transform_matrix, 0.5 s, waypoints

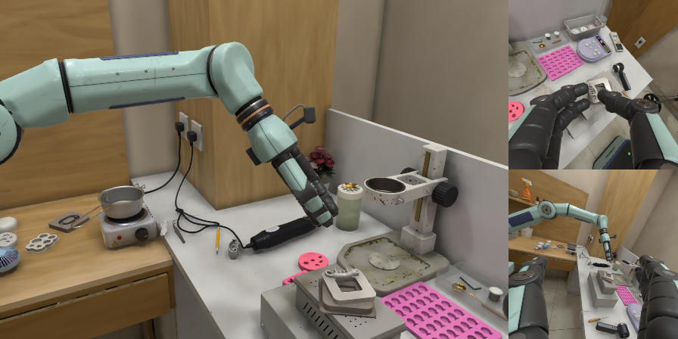R 561 -300 412, 25 96 -7, 94 -23 27, 152, tips 0 -92 177, 15 90 178, -15 90 178. L 824 84 278, 37 -53 -76, -55 -79 29, 13, tips 0 19 177, 15 -17 178, -15 -17 178. Camera 452 -387 585, 43 82 -37, 89 -46 0
right matrix: -0.241 0.937 0.253 0.561 0.132 -0.227 0.965 -0.300 0.962 0.266 -0.069 0.412; gripper: 0.152; thumb: 0.000 -0.092 0.177; index: 0.015 0.090 0.178; middle: -0.015 0.090 0.178
left matrix: 0.752 -0.549 0.365 0.824 -0.314 -0.785 -0.533 0.084 0.580 0.286 -0.763 0.278; gripper: 0.013; thumb: 0.000 0.019 0.177; index: 0.015 -0.017 0.178; middle: -0.015 -0.017 0.178

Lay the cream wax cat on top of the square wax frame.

right matrix: -0.241 0.937 0.254 0.560 0.133 -0.227 0.965 -0.300 0.961 0.266 -0.070 0.412
left matrix: 0.753 -0.549 0.361 0.792 -0.316 -0.785 -0.533 0.133 0.577 0.288 -0.765 0.320; index: 0.015 -0.016 0.178
